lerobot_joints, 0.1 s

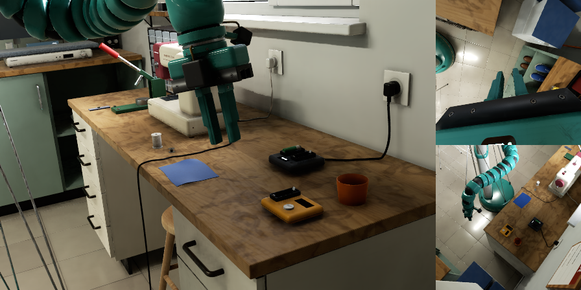R joints 76 32 29 5 -1 -34 -123, -221 -783 260, -8 -19 -98, -19 -96 20, 20. Torso joints 678. Camera -862 -997 464, 90 32 -31, 31 -95 -7
{"j1.pos": 76.3, "j2.pos": 32.1, "j3.pos": 28.6, "j4.pos": 5.0, "j5.pos": -1.0, "j6.pos": -34.0, "j7.pos": -123.0, "grip.pos": 19, "t1.pos": 677.6}

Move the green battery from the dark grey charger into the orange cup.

{"j1.pos": 66.3, "j2.pos": 31.7, "j3.pos": 32.7, "j4.pos": 4.6, "j5.pos": 2.1, "j6.pos": -32.1, "j7.pos": -117.7, "grip.pos": 19, "t1.pos": 677.6}
